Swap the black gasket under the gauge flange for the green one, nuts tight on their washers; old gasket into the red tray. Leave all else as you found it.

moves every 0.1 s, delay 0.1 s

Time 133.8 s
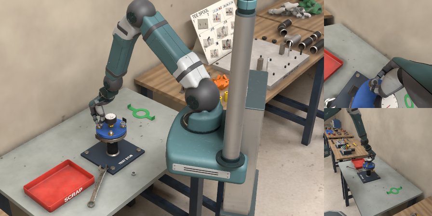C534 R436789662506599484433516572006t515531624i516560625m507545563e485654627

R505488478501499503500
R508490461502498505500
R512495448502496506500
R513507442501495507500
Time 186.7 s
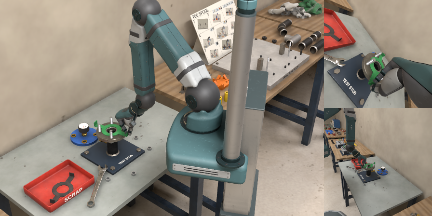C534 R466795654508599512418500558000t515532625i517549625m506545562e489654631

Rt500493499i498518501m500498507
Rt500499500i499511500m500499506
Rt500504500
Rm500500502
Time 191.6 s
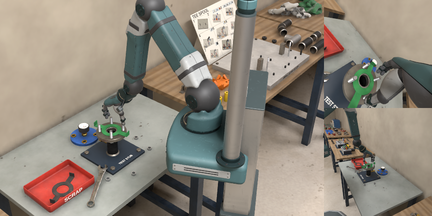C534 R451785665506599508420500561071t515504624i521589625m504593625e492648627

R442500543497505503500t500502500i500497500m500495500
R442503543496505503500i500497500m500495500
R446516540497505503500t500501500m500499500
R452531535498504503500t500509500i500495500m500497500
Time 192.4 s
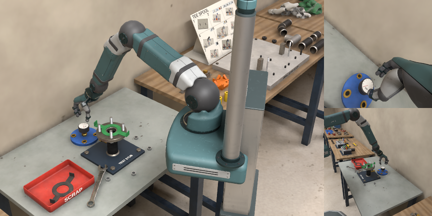C534 R415805692501600500427501568044t516522624i521578625m504584625e476679638

R499518501m500503501
hold
Ri500501500
hold
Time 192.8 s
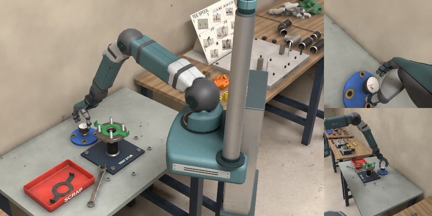C534 R414811692500600500427500568065t515507625i521586626m504587626e474687640

hold
R501512500
R501523500
R501529499
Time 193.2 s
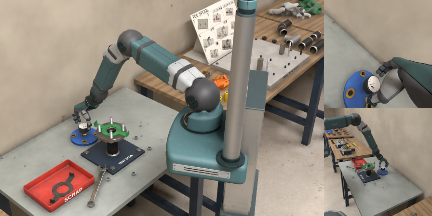C534 R414814692501600500427500568065t515506625i521587626m504587626e474688640

R500525500
R500516500
hold
R500500500
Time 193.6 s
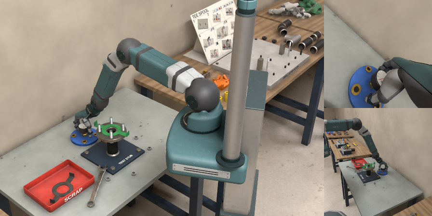C534 R414823692500600500427500568065t515506625i521587626m504587626e473697642

hold
Rt500505500i500496500m500495500
hold
Ri500496500m500495500
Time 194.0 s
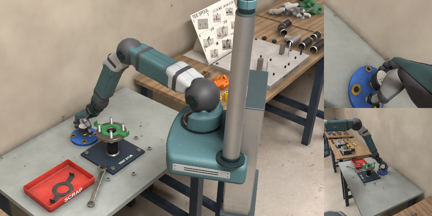C534 R414823692500600500427500568062t515508625i521585626m504585626e473697642

Rt500504500i500496500m500495500
Rt500504500i500495500m500495500
Rt500504500m500494500
Rt500504500i500495500m500494500
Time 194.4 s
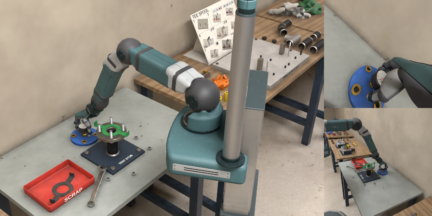C534 R414823692500600500427500568051t515513625i521580626m504579626e473697642

Rt500504500i500495500m500494500
Rt500504500i500495500m500494500
Rt500504500i500494500m500494500
Rt500504500i500494500m500494500
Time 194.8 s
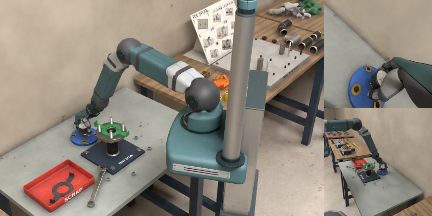C534 R414823692500600500427500568040t516517625i521574626m504572626e473697642

Rt500505500i500494500m500494500
Rt500505500i500499500m500494500
Rt500502500m500494500
Rt499500500m500494500
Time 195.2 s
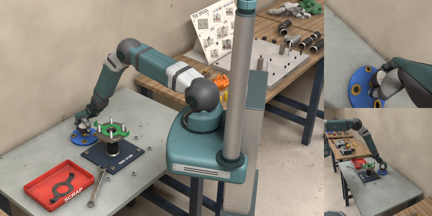C534 R414823692500600500427500568031t516521625i521571626m504565626e473697642

Rt500502499i500497499m500499499
Rt500512498i500491498m500497498
Rt501520495i500487497m500495497
R500498500t501522494i499486496m500493497
R500494500t501520495i499487497
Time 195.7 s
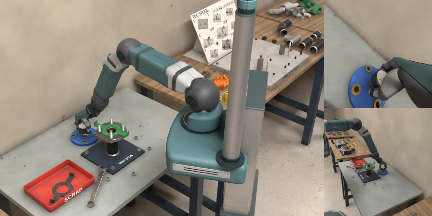C534 R414823692500600500427500568027t516524624i521569625m504563625e473697642

R500488500t501521494i499486496m501493497
R499482501500500500500t501522493i499485496
R499477501500500500500
R499481500t502522494
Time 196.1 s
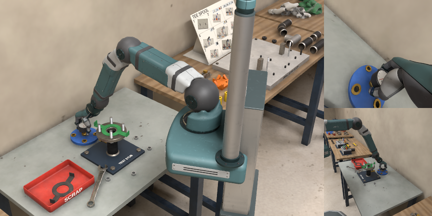C534 R414821692501600500427501568025t516525624i521568625m504562625e473695641

R500484500
R499489500500500500500
R500492500
hold
